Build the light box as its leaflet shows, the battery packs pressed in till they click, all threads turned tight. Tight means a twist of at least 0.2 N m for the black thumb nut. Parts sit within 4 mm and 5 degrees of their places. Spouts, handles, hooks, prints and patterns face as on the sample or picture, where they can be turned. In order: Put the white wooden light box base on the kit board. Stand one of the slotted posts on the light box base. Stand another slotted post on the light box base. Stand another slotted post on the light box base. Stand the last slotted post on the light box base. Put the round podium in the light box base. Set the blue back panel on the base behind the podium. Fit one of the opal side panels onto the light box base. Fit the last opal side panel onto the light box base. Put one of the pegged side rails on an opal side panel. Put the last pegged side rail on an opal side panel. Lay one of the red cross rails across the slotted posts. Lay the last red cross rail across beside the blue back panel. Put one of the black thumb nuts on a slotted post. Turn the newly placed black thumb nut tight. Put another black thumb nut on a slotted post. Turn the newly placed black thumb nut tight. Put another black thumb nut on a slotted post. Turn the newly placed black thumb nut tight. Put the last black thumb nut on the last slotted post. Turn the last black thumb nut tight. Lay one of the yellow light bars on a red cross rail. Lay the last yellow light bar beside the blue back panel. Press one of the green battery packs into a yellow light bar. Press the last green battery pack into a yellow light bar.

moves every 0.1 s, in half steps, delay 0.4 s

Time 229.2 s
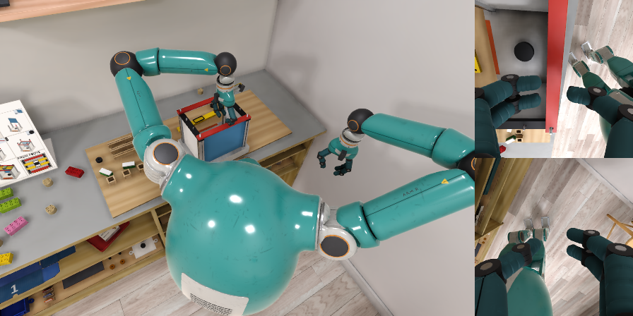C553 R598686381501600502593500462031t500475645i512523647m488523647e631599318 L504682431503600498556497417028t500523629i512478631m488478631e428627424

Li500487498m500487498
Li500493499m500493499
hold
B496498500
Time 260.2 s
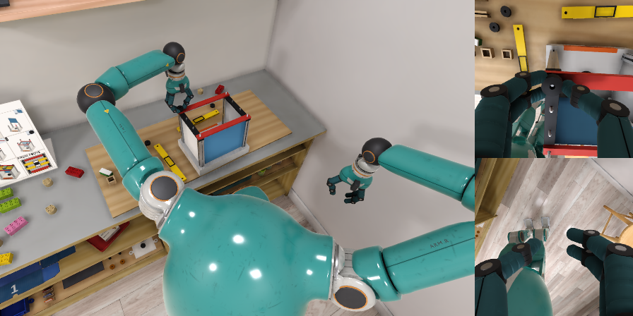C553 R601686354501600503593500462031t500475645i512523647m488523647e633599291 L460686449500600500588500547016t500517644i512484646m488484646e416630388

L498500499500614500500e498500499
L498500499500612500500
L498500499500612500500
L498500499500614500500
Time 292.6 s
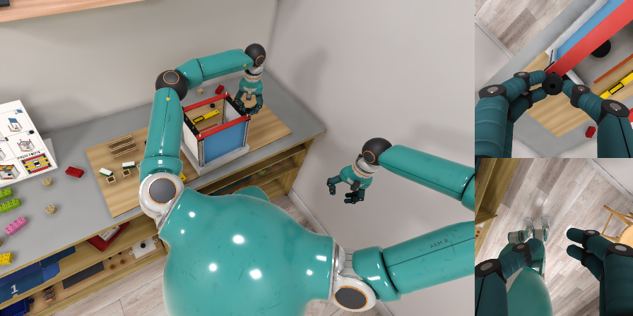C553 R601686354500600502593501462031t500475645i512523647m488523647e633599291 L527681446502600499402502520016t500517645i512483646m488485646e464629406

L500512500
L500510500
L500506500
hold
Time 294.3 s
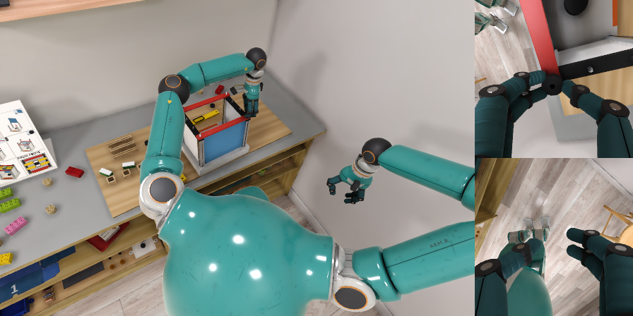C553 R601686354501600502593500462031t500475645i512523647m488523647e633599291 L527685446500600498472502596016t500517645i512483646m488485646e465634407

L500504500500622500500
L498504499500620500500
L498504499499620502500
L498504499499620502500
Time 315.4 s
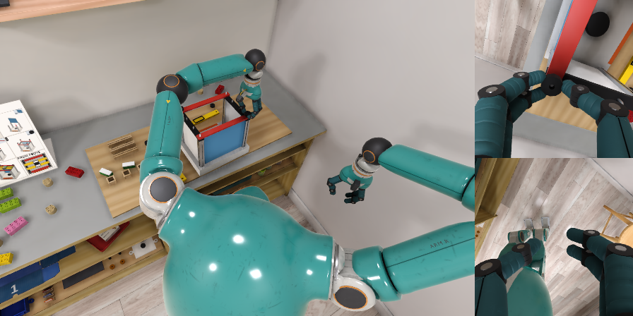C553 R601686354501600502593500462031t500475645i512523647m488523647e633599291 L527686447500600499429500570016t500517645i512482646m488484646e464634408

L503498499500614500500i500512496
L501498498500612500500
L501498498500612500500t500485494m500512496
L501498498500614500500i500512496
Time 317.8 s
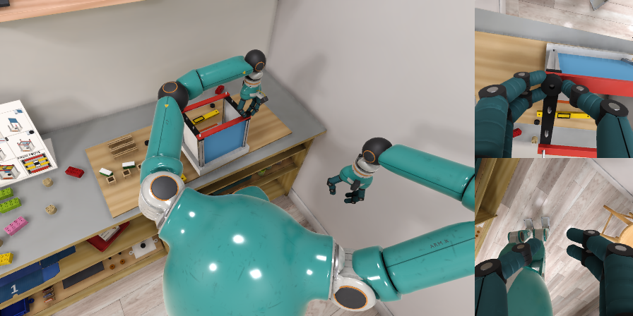C553 R601686354501600502593500462031t500475645i512523647m488523647e633599291 L527686446500600500420500441015t500516645i512483646m488485646e463641409

L500498500500490500500t500501500i500499500m500499500
L500498500500474500500t500502500i500498500m500498500
L501496498500452500500t500503500i500497500m500497500
L501492498500422500500t500504500i500496500m500496500e501486498
L501490498500396500500t500505500i500495500m500495500
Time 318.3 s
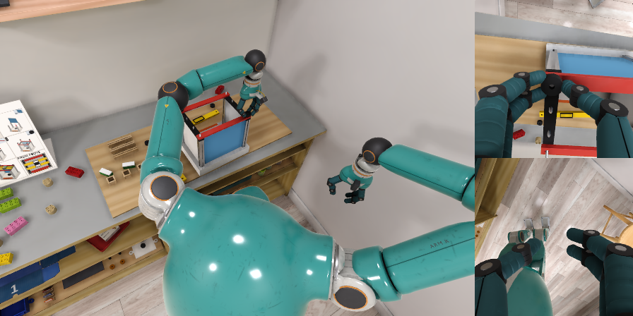C553 R601686354501600502593500462031t500475645i512523647m488523647e633599290 L527686446500600500419500441016t500517645i512483646m488484646e463641409

L502490501500384500500i500497500
L502492501500382500500
L503494499500380500500
L503498499500380500500
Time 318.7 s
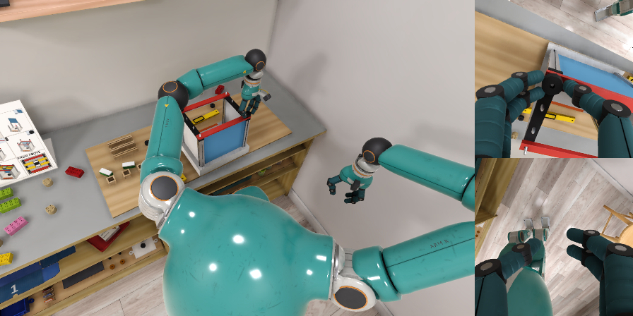C553 R601686354501600502593500462031t500475645i512523647m488523647e633599291 L527685446500600500444500417023t500520645i512480646m488481647e464639409

L502500501500382500500
L502500501500382500500
L501500503500380500500
L501500503500380500500
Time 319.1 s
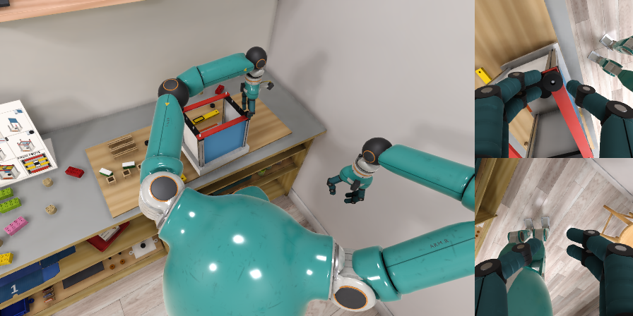C553 R601686354501600502593500462031t500475645i512523647m488523647e633599291 L527683446500600500527500404030t500524645i512477646m488477647e464637408

L499500502500382500500
L499500502500382500500
L499500502500380500500
L499498502500380500500e502486496
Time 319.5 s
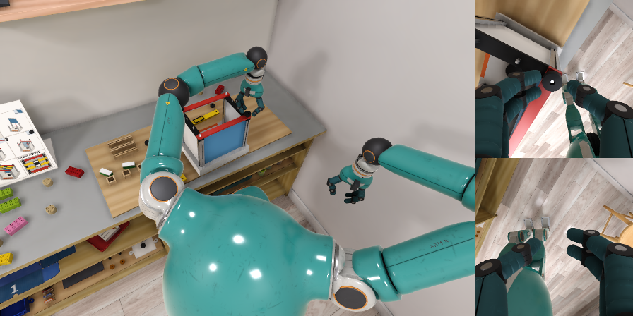C553 R601686354501600502593500462031t500475645i512523647m488523647e633599291 L528683446500600500586500449030t500524645i512477646m488477647e465637408

L499498502500382500500
L499498502502382501500
L497504501499380502500
L499500502500380500500
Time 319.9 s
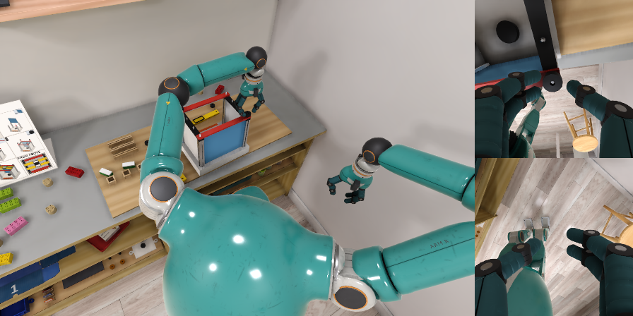C553 R601686354501600502593500462031t500475645i512523647m488523647e633599291 L528683446500600500590500544030t500524645i512477646m488477647e465636408

L497500501500382500500
L498500499500382500500
L499502497500380500500
L498506499500380500500
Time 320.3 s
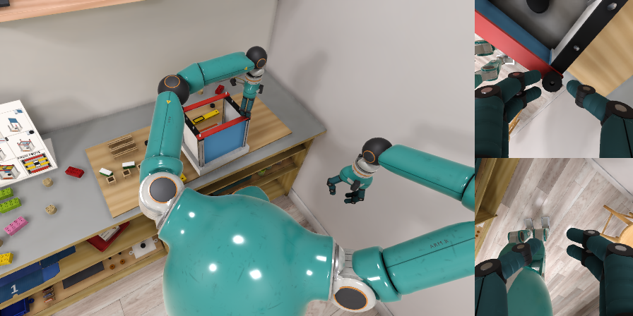C553 R601686354500600502592500462031t500475645i512523647m488523647e633599291 L527683447500600500524500597030t500524645i512477646m488477647e465633407

L498508499500382500500
L498508499500382500500
L499508497500380500500
L499506497500388500500
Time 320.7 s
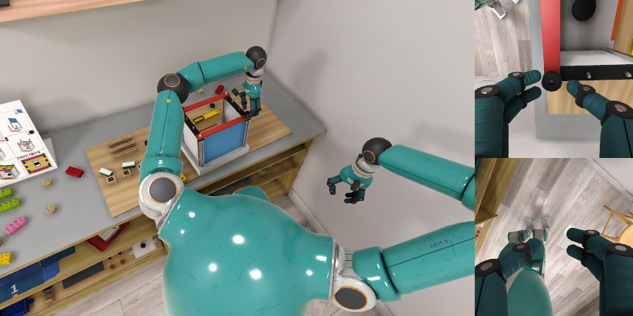C553 R601686354501600502593500462031t500475645i512523647m488523647e633599291 L527684447500600500441500581030t500524645i512477646m488477647e464632407

L500504500500430500500
L500502500500474500500
hold
hold
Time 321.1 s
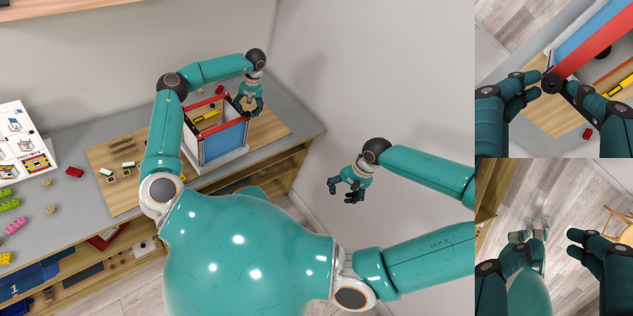C553 R601686354501600502593500462031t500475645i512523647m488523647e633599291 L527685447500600500402500518030t500524645i512477646m488477647e464631407

L500498500500502500500t500496500i500504500m500504500
L500498500500506500500t500495500m500505500
L500500500500510500500i500505500m500505500
L500500500500520500500t500495500i500505500m500505500
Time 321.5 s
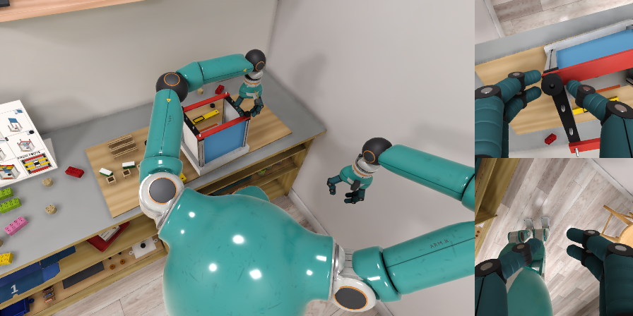C553 R601686354501600502593500462031t500475645i512523647m488523647e633599291 L527686446500600500403500475030t500524645i512477646m488477647e464631407

L500500500500556500500t500498500i500501500m500502500e497498501
L500500500500594500500t500492497i500506498m500506498
L499500502500610500500t500485494i500512496m500511496
L501498503500614500500t500482492i500515494m500513494
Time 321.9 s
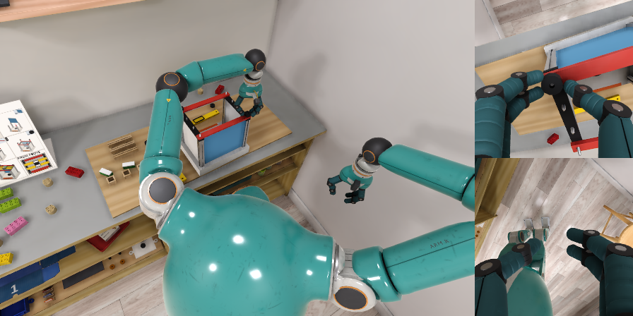C553 R601686354501600502593500462031t500475645i512523647m488523647e633599291 L527686446500600500402500479022t500520645i512480646m488481647e464631407

L501498503500614500500t500484493
L502498501500614500500t500483493i500515495m500514495
L502498501501616498500
L503498499501616498500
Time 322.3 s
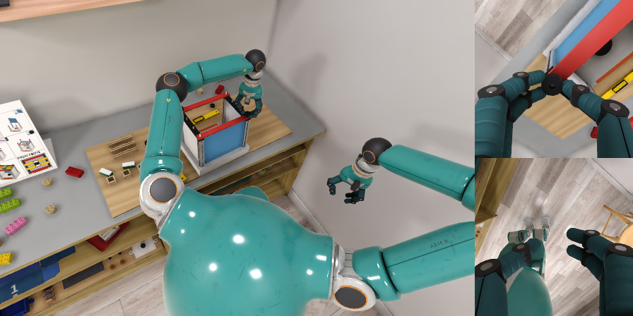C553 R601686354501600502592500462031t500475645i512523647m488523647e633600291 L527686446500600500407500536017t500517645i512482646m488484646e463632407

L503498499502614501500
L503498499502614501500
L503500499500616500500t500484493i500513495m500512495
L501500498500616500500t500485494m500512496
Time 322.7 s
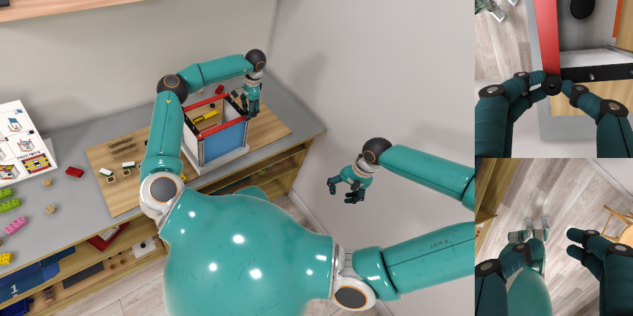C553 R601686354501600503593500462031t500475645i512523647m488523647e633600290 L527686447500600500465500594015t500516645i512483646m488485646e464634408

L501498498500614500500t500486494i500512496m500511496
L501498498500614500500
L501498498500616500500
L501498498502616501500t500487495i500511496m500510496
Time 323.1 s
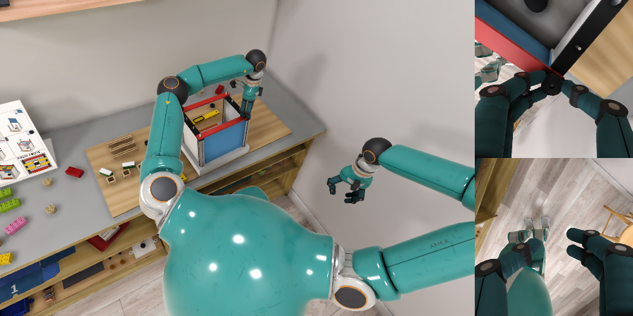C553 R601686354501600503593500462031t500475645i512523647m488523647e633600290 L527686447500600501537499593015t500516645i512483646m488485646e464636408

L501500498502614501500e501498498
L501498498500614500500
L498498499500614500500
L498500499500612500500
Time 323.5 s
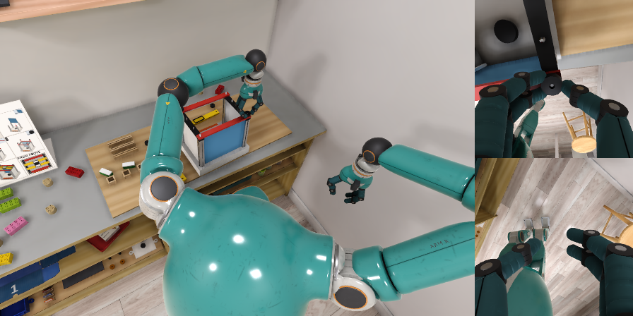C553 R601686354501600502592500462031t500475645i512523647m488523647e633600291 L528686446500600500594500534015t500516645i512483646m488485646e464637408

L500498500500598500500
L500498500500584500500t500488495m500509497
L500498500500576500500
L500498500500574500500
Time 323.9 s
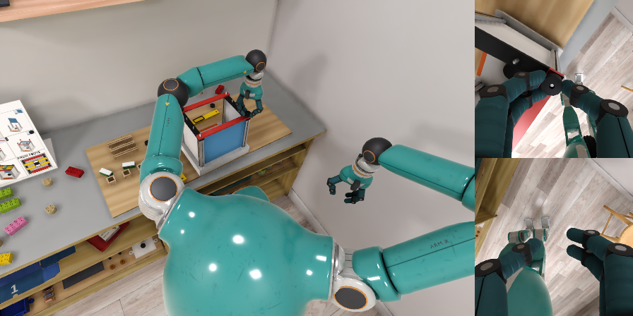C553 R601686354501600503593500462031t500475645i512523647m488523647e633599290 L527686446500600500583500444016t500517645i512483646m488485646e464638408

L500498500500572500500
L500498500500572500500
L500498500500574500500
L500498500500570500500
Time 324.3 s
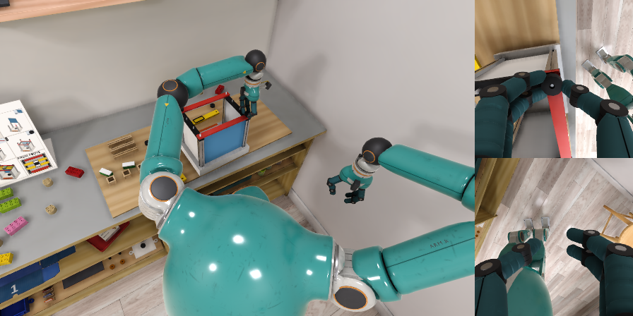C553 R601686354501600502593500462031t500475645i512523647m488523647e633599291 L527686446500600500532500405016t500517645i512483646m488485646e463639408

L500498500500554500500
L500500500500492500500
hold
hold
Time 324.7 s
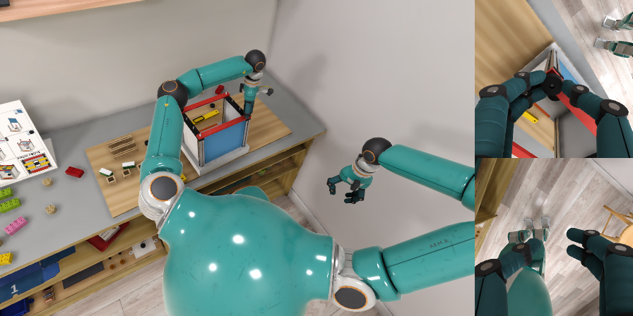C553 R601686354501600502593500462031t500475645i512523647m488523647e633599291 L527686446500600500479500402016t500517645i512483646m488485646e463639409

hold
hold
Lt500490496i500508497m500507497
Lt500496499i500503499m500503499
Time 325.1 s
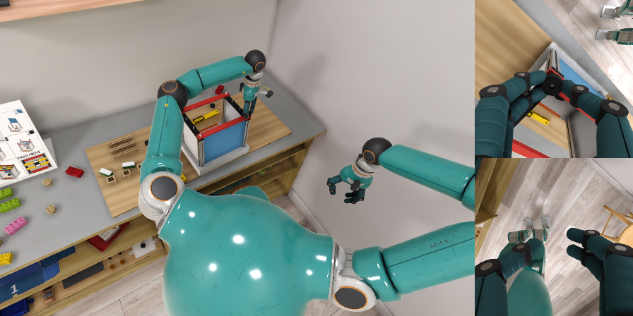C553 R601686354501600503592500462031t500475645i512523647m488523647e633599290 L527686446500600500470500404016t500517645i512483646m488485646e463640409

Lt500501500i500499500m500499500
Lt500502500i500498500m500498500
Lt500503500i500497500m500497500
Lt500504500i500496500m500496500
Lt500505500i500494500m500494500
Li500496500
Li500498500
hold
L501498498500496500500
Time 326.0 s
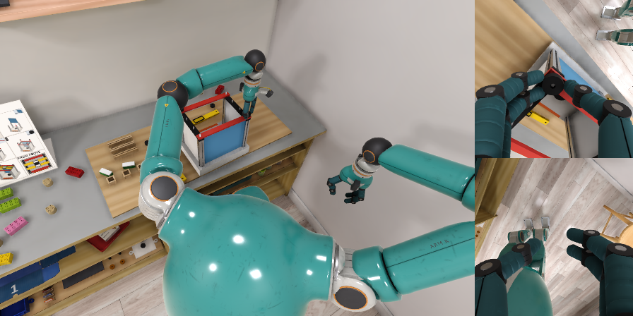C553 R601686354501600502593500462031t500475645i512523647m488523647e633599291 L527686446500600500470500404024t500521645i512479646m488481647e463640409

L501492498500466500500
L503490499500430500500
L502494501500412500500
L502498501500408500500
L502500501500408500500
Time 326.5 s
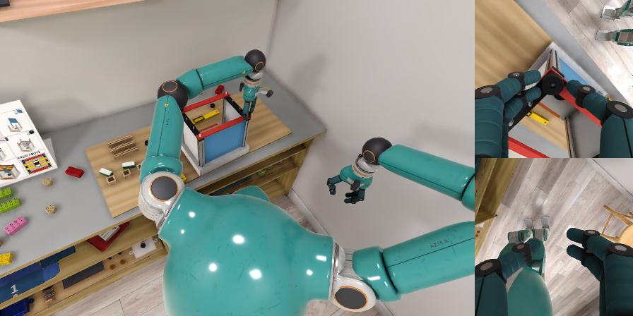C553 R601686354501600502593500462031t500475645i512523647m488523647e633599291 L527686446500600500472500404031t500524645i512476647m488477647e463640409

L502504501500412500500
L501504498500442500500
L500502500500476500500
L500500500
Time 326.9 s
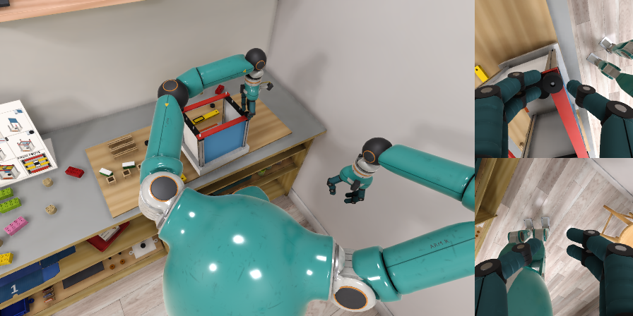C553 R601686354501600502593500462031t500475645i512523647m488523647e633599291 L527685446500600500529500404031t500524645i512476647m488477647e464638408

hold
hold
hold
hold
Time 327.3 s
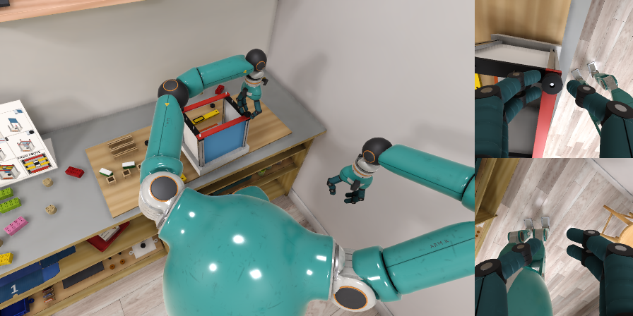C553 R601686354501600502593500462031t500475645i512523647m488523647e633599291 L527685446500600500566500425031t500525645i512476647m488477647e464638408

L500502500
hold
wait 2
L498502499
L498504499
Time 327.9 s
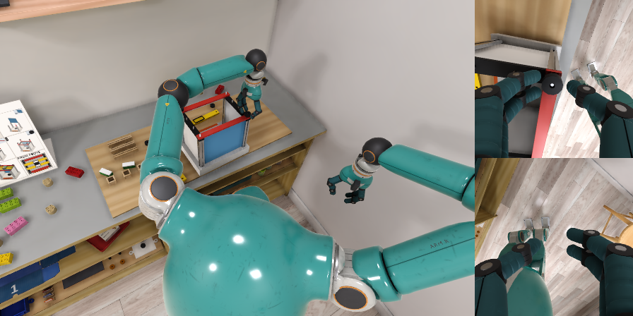C553 R601686354501600502593500462031t500475645i512523647m488523647e633599291 L528685446500600500566500425031t500525645i512476647m488477647e464638408

hold
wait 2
Lt500492500i500508500m500508500
L500500500500502500500t500497499i500502499m500502499
L500500500500504500500t500486495i500510497m500510497
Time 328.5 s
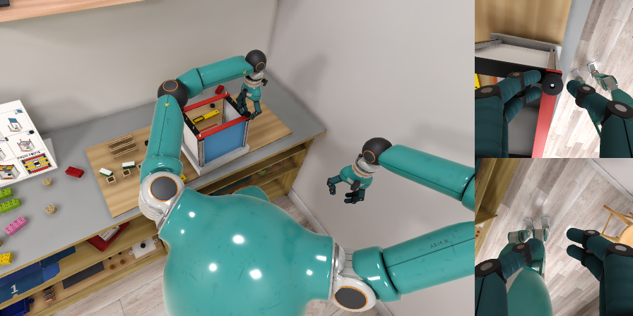C553 R601686354501600502593500462031t500475645i512523647m488523647e633599291 L527686446500600500566500425031t500525645i512476647m488477647e463639408

L501500498500506500500t500495500i500505500m500505500
L501500498500510500500t500502501i500498501m500503501
L500500500500514500500t500495499i500505499m500503500
L500502500500524500500t500482491i500515494m500513494
L500502500500534500500t500473486i500521491m500518491
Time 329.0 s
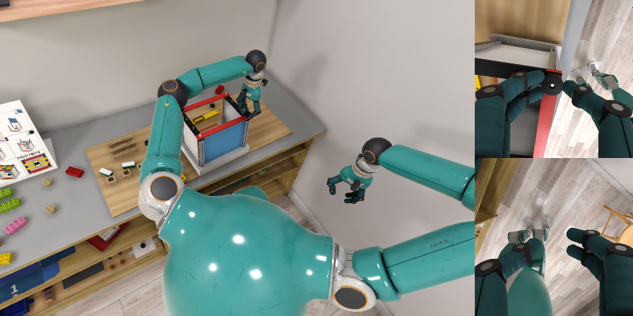C553 R601686354501600502593500462031t500475645i512523647m488523647e633599291 L527686446500600500565500424019t500518644i512481645m488482645e463639408

L500500500500538500500t500480490i500516493m500513494
L500498500500540500500t500478490i500518493m500516494
L500498500500540500500t500475488i500521492m500518493
L500498500500538500500t500473485i500523490m500520491
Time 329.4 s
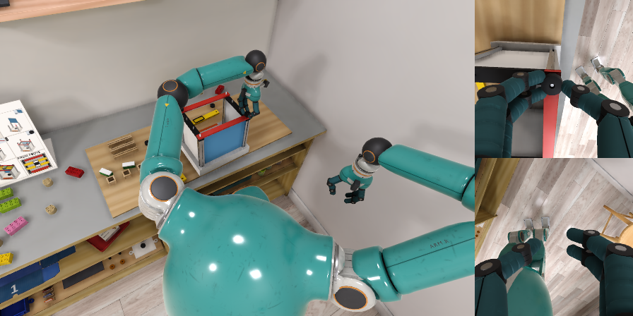C553 R601686354501600502593500462031t500475645i512523647m488523647e633599291 L527686446500600500553500415016t500516644i512482646m488485645e463639408

L500498500500530500500t500472484i500524489m500522490
L500500500500520500500
L500498500501516498500
L500498500501514498500
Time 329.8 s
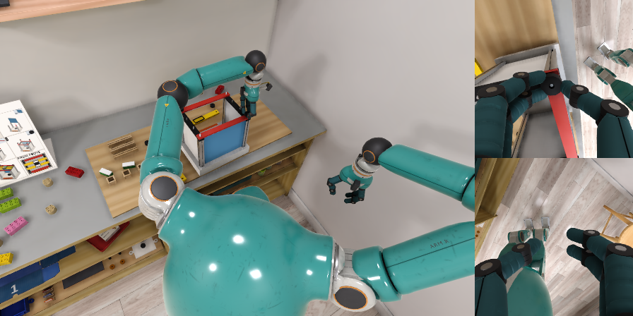C553 R601686354501600502593500462031t500475645i512523647m488523647e633599291 L527686445500600500527500404014t500515644i512483646m488485645e463639409

L500498500500514500500
L500498500500514500500
L502498501500516500500
L500500500500498500500
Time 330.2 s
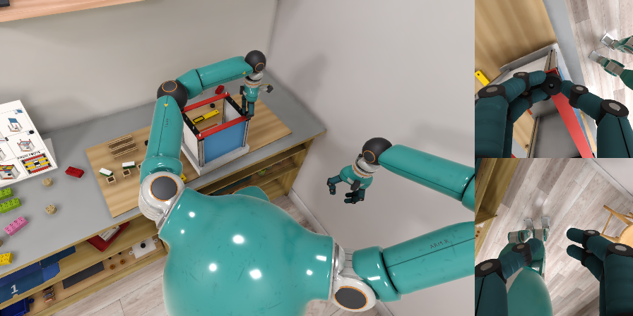C553 R601686354501600503593500462031t500475645i512523647m488523647e633599290 L527686445500600500513500401014t500515644i512483645m488485645e463640409

hold
hold
hold
hold
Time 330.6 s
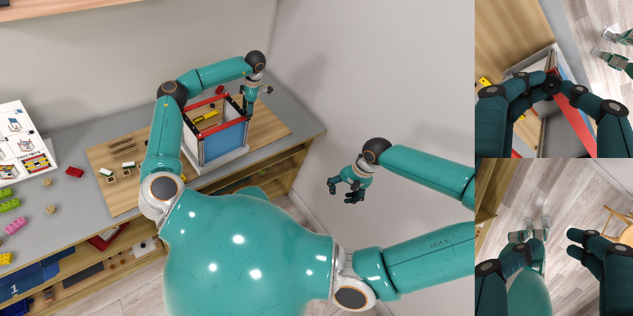C553 R601686354501600502593500462031t500475645i512523647m488523647e633599291 L527686445500600501505500400014t500515644i512483645m488485645e463640409

L500496500500516500500
L500494500500526500500
L500494500500520500500
hold
hold
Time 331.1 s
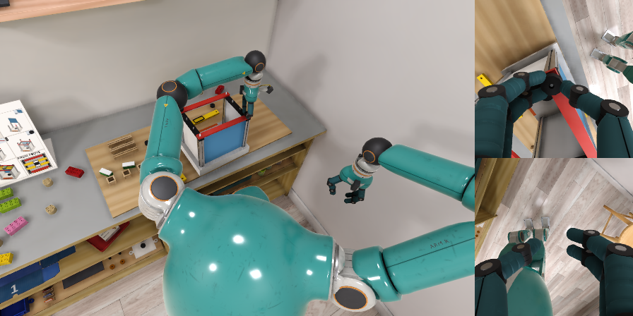C553 R601686354501600502593500462031t500475645i512523647m488523647e633599291 L527686445500600501508501400014t500515644i512483645m488485645e463640409

Lt500478489i500519492m500516493
L501494498t500492497i500507498m500506498
Lt500501500i500499500m500499500
L501494498t500502500i500498500m500498500
Lt500503500i500498500m500497500
L500498500500502500500t500504499i500497499m500497499
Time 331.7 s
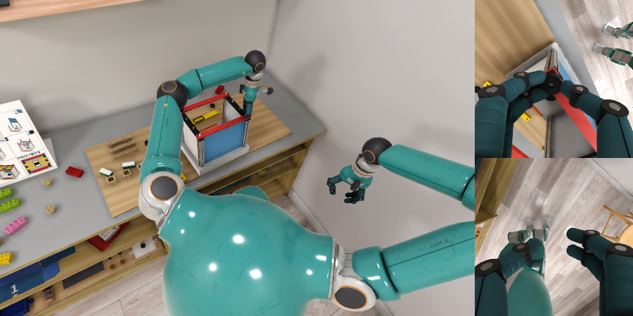C553 R601686354501600502593500462031t500475645i512523647m488523647e633599290 L527686445500600501497501400014t500515644i512483646m488486645e463640409

Lt500503500m500497500
Li500499500m500497500
L500502500m500498500
Lt500501500i500500501m500498500
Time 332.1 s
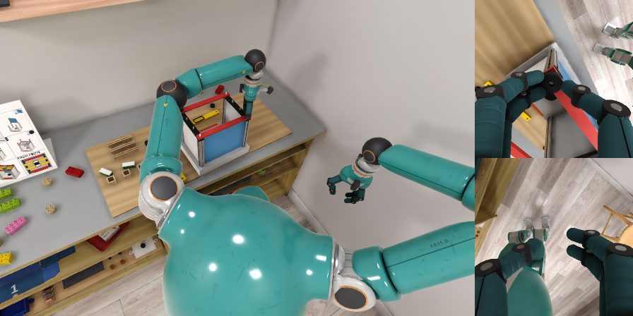C553 R601686354501600503593500462031t500475645i512523647m488523647e633599290 L527685445500600501496501400020t500518644i512480646m488482646e463639408

L500498500t500505501i500497501m500495501
L500484500t500514501i500488500m500487501
L500462500t500516501i500485500m500485501
L493438501500492500500m500488500
